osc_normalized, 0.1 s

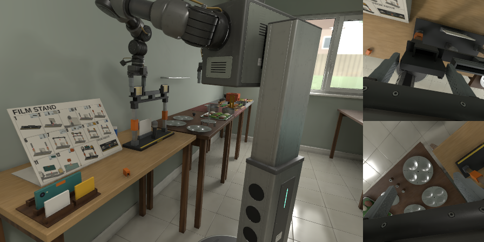R 543 -250 369, 0 0 -100, 0 100 0, 110. L 544 244 322, 1 1 -100, 45 -89 0, 88. Camera -455 720 417, 77 -60 -23, -61 -79 4

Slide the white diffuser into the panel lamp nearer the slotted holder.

[0.000, 0.000, 0.000, 0.000, 0.000, 0.000, -1.00, 0.001, 0.000, 0.037, 0.000, 0.000, 0.000, -0.60]
